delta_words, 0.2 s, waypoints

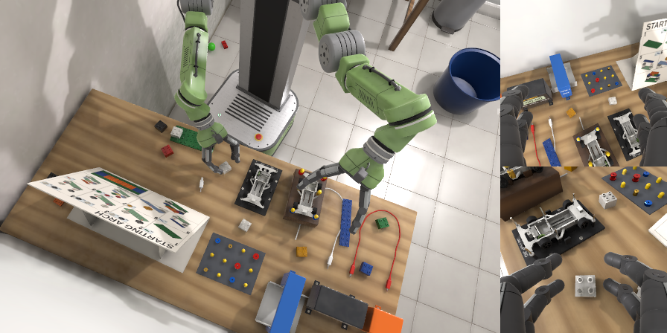R -30 1024 380, 41 71 -57, -81 0 -59, 50, tips 18 -33 146, 18 33 146, -18 33 147, -18 -33 147. L 217 726 176, -46 72 -52, -75 0 66, 126, tips 18 74 147, 18 -74 147, -18 -74 147, -18 74 147. Base. Camera 1088, 5 94 34, 100 -5 0

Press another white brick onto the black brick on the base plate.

R down 17 near 3 tipaway 0 close 1t500501500i500499500m500499500r500502500 L down 1 near 1i500500500m500500500r500500500
